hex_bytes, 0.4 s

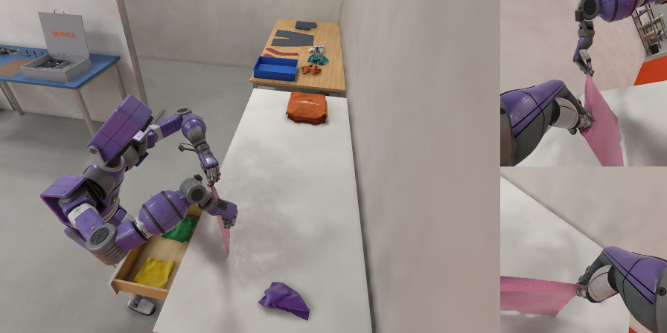R -73 867 689, -4 99 13, 100 4 -1, 0, tips 16 44 124, 22 52 126, 4 44 124, -12 47 122. L -155 898 924, 16 91 -39, -52 42 75, 0, tips 18 -47 125, 23 -55 127, 5 -46 125, -12 -47 122. Base. Camera 1956, 1 66 75, 100 -2 0

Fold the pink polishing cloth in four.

801810804800800800FFF8008008008008008008008008008008008007E882583985984396CFFF800800800800800800800800800800800800800800800
